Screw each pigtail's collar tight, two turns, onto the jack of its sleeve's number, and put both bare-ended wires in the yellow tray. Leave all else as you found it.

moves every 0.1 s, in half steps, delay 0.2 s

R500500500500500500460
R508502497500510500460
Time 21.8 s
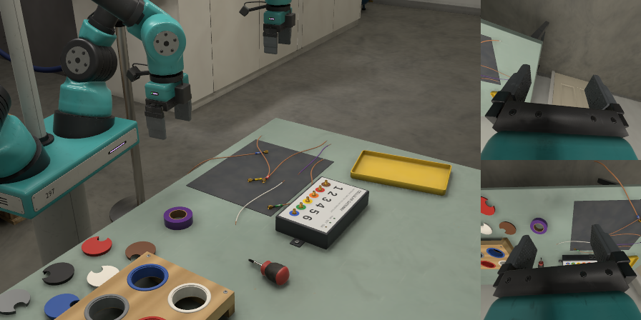C528 R462627534500600500543501590094 L528622660500600500543500590094

R518504496500524500460
R534508494500542500460
R550514491499558503460
R561520487499568503460
R563524486498570501464
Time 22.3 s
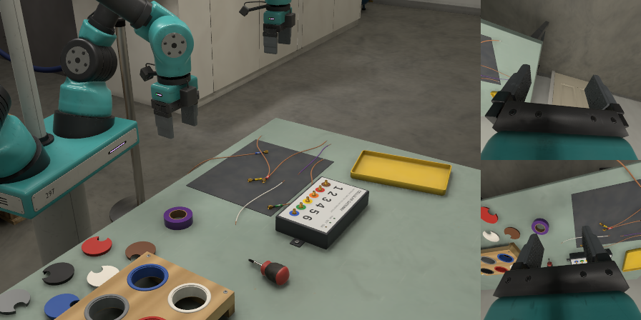C528 R467628533499600500563501578063 L528622660500600500543500590094

R563526486498570501500
R565528486498570501500
R566530483498570501500
R564530482497570499500
R563532480497570499500
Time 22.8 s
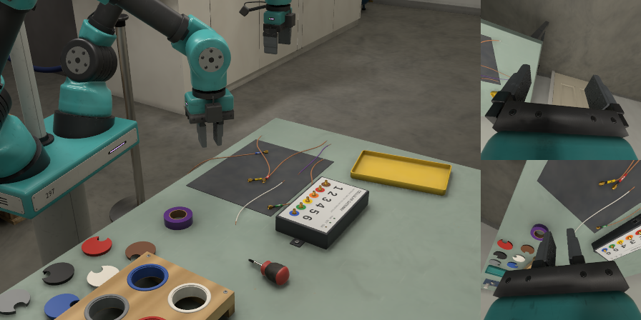C528 R485635529497600499597503522022 L528622660500600500543500590094

R563534480497570499500
R562536478497570499500
R560536479499570496500
R558538479499570496500
R558540478497570499500
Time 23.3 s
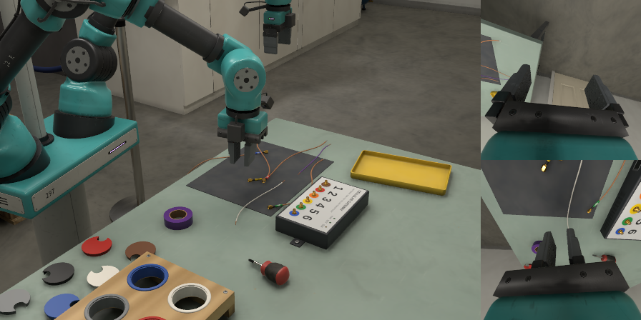C528 R502644524497600499590502457022 L528622660500600500543500590094

R552540478497566499500
R544542480497562499500
R533540484497548499500
R522540490500534500500
R511526494500520500500
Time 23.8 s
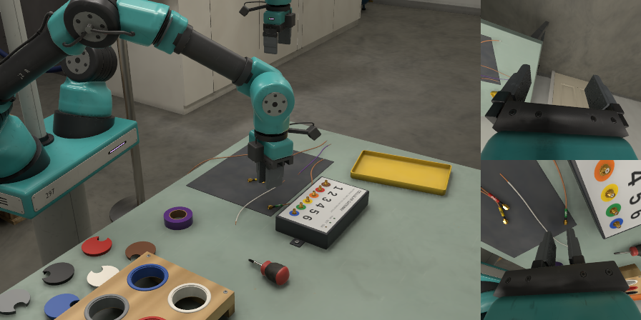C528 R516655518497600498548500412022 L528622660500600500543500590094

R504512499
hold
R500500500
hold
hold
hold
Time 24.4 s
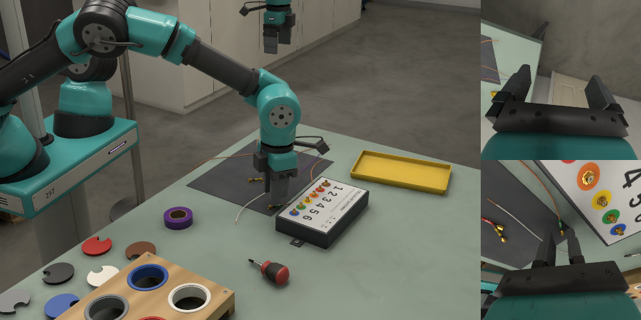C528 R518660517497600499537500407022 L528622660500600500543500590094

hold
R502514499
R502530499501502502500
R500536500
R500532500
R500526500
R500518500
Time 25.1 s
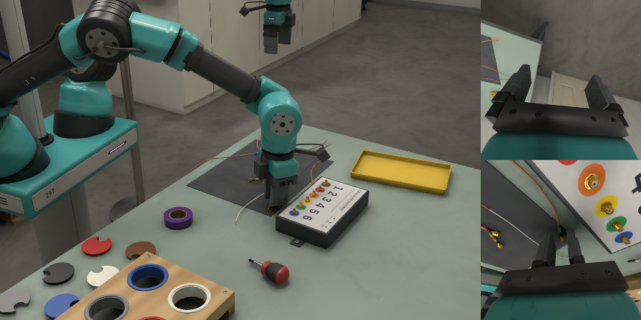C528 R518665517496600499536500407022 L528622660500600500543500590094

R500508500
R500506500
R500506500
hold
hold
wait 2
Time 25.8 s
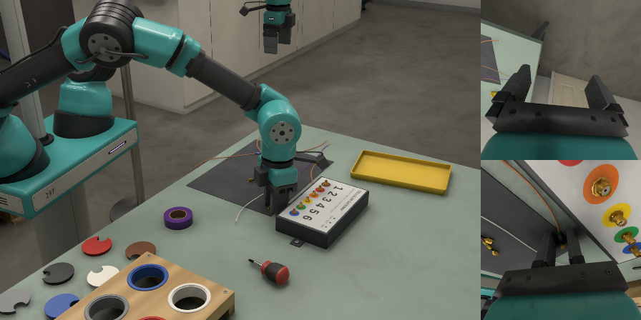C528 R518669517497600499537500407022 L528622660500600500543500590094

hold
R502504499
R503502501
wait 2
R502502499500500500478
hold
R500504500
hold
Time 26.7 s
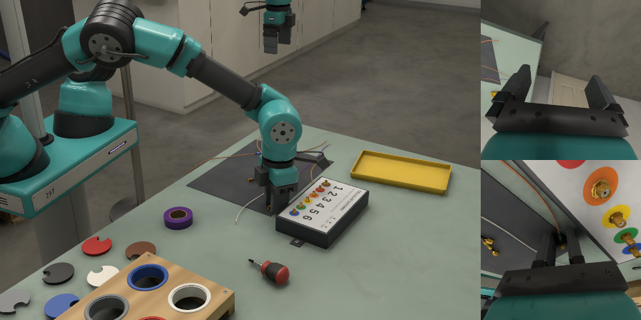C528 R519669517496600499537501407020 L528622660500600500543500590094

hold
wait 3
R499486498499500498500
R499466496500500494500
R499438492502504476500
R499424485509506459500
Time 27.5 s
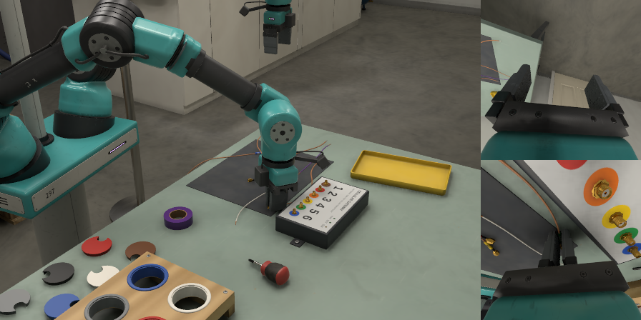C528 R519669518497600499537501407008 L528622660500600500543500590094

R498426482512510445500
R499446479515512440500
R503462478514514438500
R505472477515518440500
R505482483514516449500
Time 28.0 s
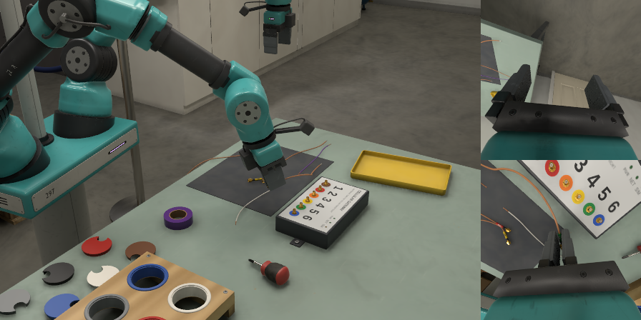C528 R518652514530595505530495405008 L528622660500600500543500590094

R504490488508514457500
R505494485505514460500
R507496485506518456500
R512500485506520449500
R517504481504522446500
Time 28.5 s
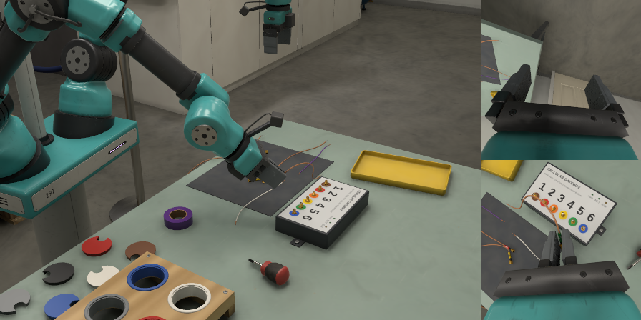C528 R520647509575566506513495401008 L528622660500600500543500590094

R522508484504524444500
R527514486500524445500
R530516488497522450500
R532516489498518463500
R533514493498512477500
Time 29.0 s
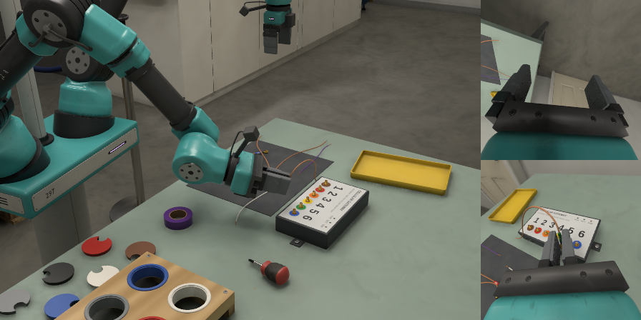C528 R525647505597523491491498400008 L528622660500600500543500590094

R524510496498506488500
hold
hold
hold
hold
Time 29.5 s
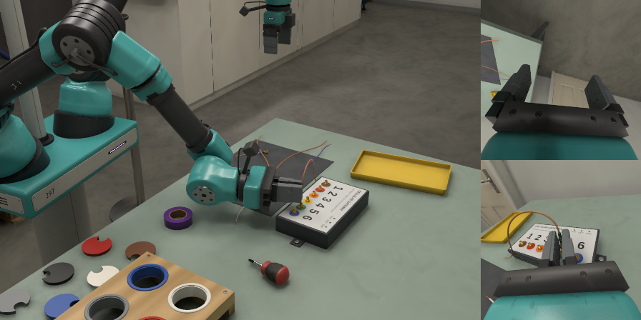C528 R532650503598503481481500402008 L528622660500600500543500590094

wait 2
R503504501
R503508503
R503510503
R503506501
hold
R500502500
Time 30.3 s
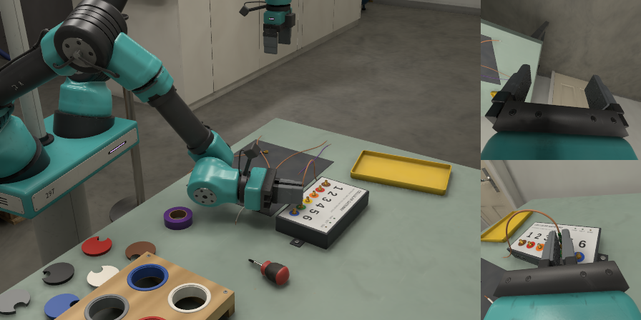C528 R532652504598503481481500402008 L528622660500600500543500590094

hold
hold
hold
R498500501
R498502501
R498504501
